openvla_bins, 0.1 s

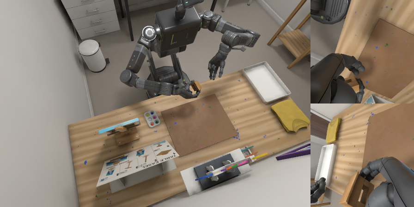R 260 -107 1089, 69 -55 47, 52 83 21, 53, tips 15 9 125, 24 77 126, 6 77 125, -10 43 56, -22 42 51. L 371 -163 1032, -21 98 -2, 14 1 -99, 77, tips 15 -1 124, 24 -93 126, 6 -93 125, -10 -40 66, -21 -40 59. Base. Camera 1145, -1 -43 -90

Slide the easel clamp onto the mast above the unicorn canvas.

137 124 126 141 134 126 103 128 128 128 128 128 128 128 128 128 128 128 128 128 128 128 117 121 137 134 115 129 205 128 128 128 128 128 128 128 128 128 128 128 128 128 128 128 128 128 128
